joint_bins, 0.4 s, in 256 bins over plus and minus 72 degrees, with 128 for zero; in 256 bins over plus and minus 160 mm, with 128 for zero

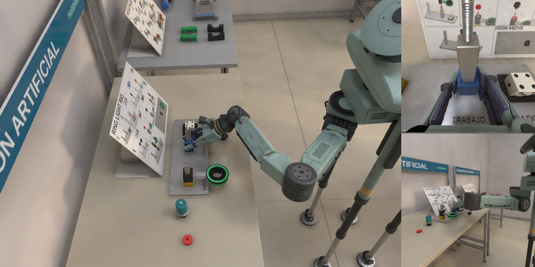R joints -55 97 91 128 139 70 -82, 800 -71 905, 81 -5 -59, -7 -100 -1, 35. Torso joints 618. Camera 759 851 1979, -1 -67 -74, -100 6 -4

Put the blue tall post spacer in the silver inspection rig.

128 127 129 128 129 128 128 124 128
